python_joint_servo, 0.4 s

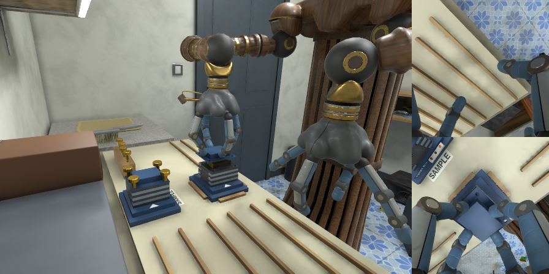R joints 13 86 -93 95 85 -88 -101, 627 104 142, 0 0 -100, -100 -5 0, 63, tips 0 -41 179, 33 0 178, 0 42 179, -34 0 178. L joints 77 95 -105 123 86 -74 50, 530 409 114, 0 -1 -100, -100 -6 0, 88, tips 0 54 179, 146 0 158, 0 -54 179, -146 0 157. Torso joints 366. Camera 951 688 391, -42 -85 -31, -90 44 2
right.servo_j([0.228, 1.497, -1.621, 1.658, 1.487, -1.528, -1.762])
right.gripper.move(0.063)
right.move_thumb(0.000, -0.041, 0.179)
right.move_index(0.033, 0.000, 0.178)
right.move_middle(0.000, 0.042, 0.179)
right.move_ring(-0.034, 0.000, 0.178)
left.servo_j([1.340, 1.661, -1.835, 2.152, 1.499, -1.296, 0.868])
left.gripper.move(0.088)
left.move_thumb(0.000, 0.054, 0.179)
left.move_index(0.146, 0.000, 0.158)
left.move_middle(0.000, -0.054, 0.179)
left.move_ring(-0.146, 0.000, 0.157)
torso.move(0.366)

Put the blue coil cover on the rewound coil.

right.servo_j([0.212, 1.487, -1.622, 1.655, 1.478, -1.524, -1.747])
right.gripper.move(0.048)
right.move_thumb(0.000, -0.027, 0.174)
right.move_index(0.021, -0.001, 0.172)
right.move_middle(0.000, 0.021, 0.171)
right.move_ring(-0.022, -0.002, 0.172)
left.servo_j([1.340, 1.662, -1.834, 2.153, 1.500, -1.296, 0.868])
left.move_thumb(0.000, 0.055, 0.179)
left.move_index(0.146, 0.000, 0.157)
left.move_ring(-0.146, 0.000, 0.158)
